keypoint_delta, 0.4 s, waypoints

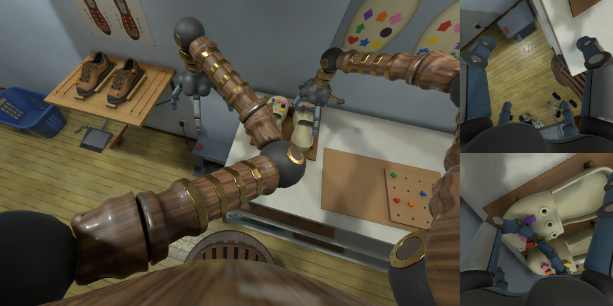R 370 763 657, -1 100 0, -100 -1 -5, 22, tips 0 -23 163, 146 0 158, 1 18 157, -145 0 159. L -107 598 536, 0 100 0, 100 0 -4, 195, tips 0 110 179, 110 0 179, 0 -110 179, -110 0 179. Base. Camera 856, 0 87 48, 100 0 0

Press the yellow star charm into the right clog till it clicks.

R501495500523499500484500498t500498500i500500500m498518515r498500499 L501500501 B500500500
